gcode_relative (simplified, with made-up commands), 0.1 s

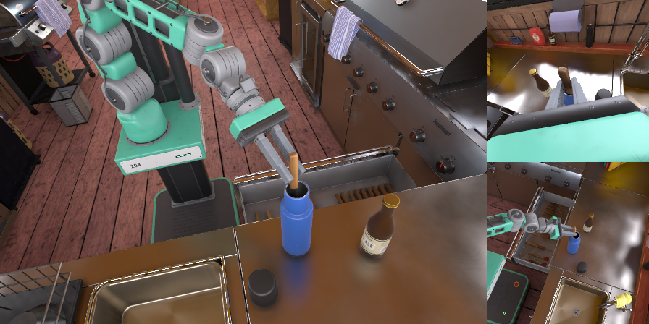R 545 385 1100, 76 34 -55, 43 -90 3, 19. Camera 904 281 1523, -70 3 -71, 17 98 -13

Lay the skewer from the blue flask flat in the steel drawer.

G91 G1 X0.1 Y0.2 Z2.3 A0.0 B0.0 C0.0 S1.0
